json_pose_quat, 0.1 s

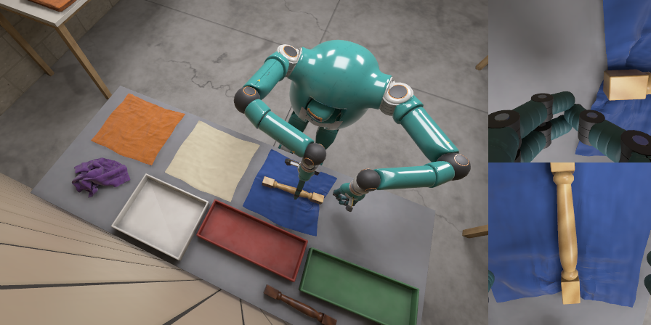R 488 12 157, -2 3 -100, -100 -7 2, 126, tips 0 -75 146, 12 74 147, -12 74 147. L 480 197 108, -1 -1 -100, -1 -100 1, 0, tips 0 4 145, 12 -4 146, -12 -5 146. Base. Camera 922 -72 1116, -39 -15 -91, -40 92 2
{"right": {"position": [0.488, 0.012, 0.157], "rotation": [0.004, -0.732, 0.681, 0.019], "gripper": 0.126, "thumb": [0.000, -0.075, 0.146], "index": [0.012, 0.074, 0.147], "middle": [-0.012, 0.074, 0.147]}, "left": {"position": [0.480, 0.197, 0.108], "rotation": [0.005, 1.000, -0.007, -0.004], "gripper": 0.000, "thumb": [0.000, 0.004, 0.145], "index": [0.012, -0.004, 0.146], "middle": [-0.012, -0.005, 0.146]}, "base": [0.000, 0.000, 0.000]}

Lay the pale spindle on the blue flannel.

{"right": {"position": [0.492, 0.009, 0.156], "rotation": [-0.001, -0.732, 0.681, 0.004]}, "left": {"position": [0.480, 0.197, 0.109], "rotation": [0.005, 1.000, -0.007, -0.003], "thumb": [0.000, 0.002, 0.144], "index": [0.012, -0.001, 0.145], "middle": [-0.012, -0.003, 0.146]}}
